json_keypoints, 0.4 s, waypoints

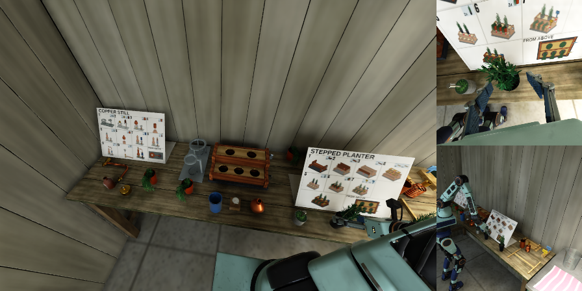R 316 -342 97, 51 9 -86, 17 -99 -1, 90. Base. Camera 0 147 759, 70 11 -71, 15 -99 0
{"arm": {"points": [255.2, -352.5, 199.8, 306.9, -287.4, 97.3, 325.1, -395.7, 96.5]}, "base": [0.0, 0.0, 0.000]}

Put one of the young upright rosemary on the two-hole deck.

{"arm": {"points": [265.9, -350.6, 182.5, 317.8, -285.8, 79.8, 335.8, -394.2, 79.4]}, "base": [0.1, -0.3, 0.000]}
